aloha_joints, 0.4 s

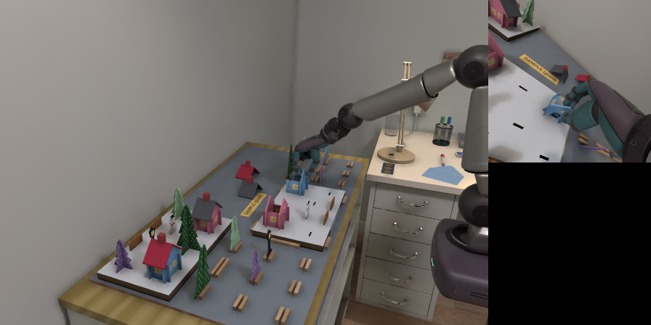R joints 8 13 -11 107 33 23 -44, 555 -101 102, 7 -3 -100, 100 0 7, 15, tips 15 32 124, 24 62 125, 7 62 125, -10 42 57, -22 41 51. Torso joints 541. Base. Camera 282 1044 631, 36 -85 -39, -92 -39 0
[0.132, 0.233, -0.185, 1.867, 0.578, 0.401, -0.768, 0.15, 0.015, 0.032, 0.124, 0.024, 0.062, 0.125, 0.007, 0.062, 0.125, -0.010, 0.042, 0.057, -0.022, 0.041, 0.051, 0.541, 0.000, 0.000, 0.000]

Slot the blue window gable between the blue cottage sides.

[0.198, 0.212, -0.237, 1.724, 0.540, 0.610, -0.780, 0.32, 0.015, 0.023, 0.124, 0.023, 0.069, 0.125, 0.007, 0.071, 0.125, -0.010, 0.040, 0.062, -0.021, 0.039, 0.059, 0.542, 0.000, 0.000, 0.000]
